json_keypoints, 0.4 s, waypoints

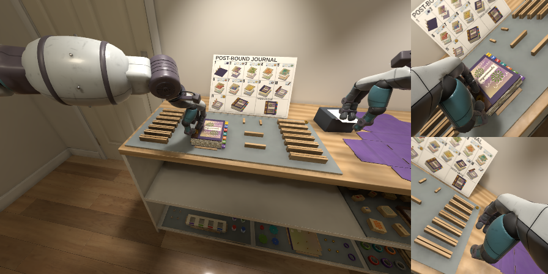R 741 -351 173, 0 0 -100, 100 0 0, 40, tips 22 28 153, 30 88 154, 6 88 154. L 744 147 66, -5 1 -100, -95 30 5, 11, tips 24 -36 133, 26 -80 135, 8 -54 91. Base. Camera 265 16 413, 78 15 -61, 18 -98 0
{"right": {"points": [741.3, -351.8, 292.8, 711.4, -351.3, 172.8, 771.3, -351.5, 172.8], "thumb": [21.7, 27.6, 152.6], "index": [30.1, 88.1, 154.2], "middle": [6.3, 87.6, 154.3]}, "left": {"points": [749.5, 145.2, 186.2, 729.3, 151.3, 67.0, 758.6, 142.2, 65.6], "thumb": [24.2, -36.0, 133.0], "index": [25.9, -79.9, 135.4], "middle": [8.2, -54.4, 91.1]}, "base": [0.0, 0.0, 0.000]}

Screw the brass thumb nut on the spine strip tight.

{"right": {"points": [741.4, -351.9, 292.6, 711.6, -351.4, 172.6, 771.5, -351.6, 172.6], "thumb": [21.8, 27.7, 152.6], "index": [30.1, 88.0, 154.2], "middle": [6.3, 87.7, 154.3]}, "left": {"points": [747.0, 149.6, 184.9, 727.9, 140.7, 65.7, 755.5, 154.3, 64.3], "thumb": [24.4, -35.8, 133.1], "index": [25.8, -79.8, 135.3], "middle": [8.8, -54.5, 92.9]}, "base": [0.1, -0.1, 0.000]}
